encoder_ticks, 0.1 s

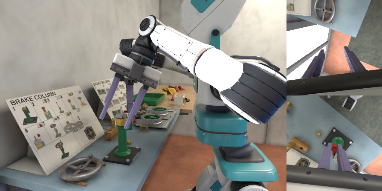R joints 107 -9 -84 67 -76 100 -122, 418 112 1012, 0 0 -100, -34 94 0, 17. L joints 127 83 -93 125 -90 106 -36, 389 405 1060, 38 18 -91, -88 -22 -41, 60. Torso joints 303. Camera 226 901 1219, 17 -97 -18, -99 -17 -1
3262,1944,1097,2812,1181,3181,666,17,3496,2988,994,3474,1030,3250,1644,60,303

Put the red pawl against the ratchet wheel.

3255,1945,1094,2817,1176,3177,644,0,3496,2988,994,3474,1030,3250,1644,60,303
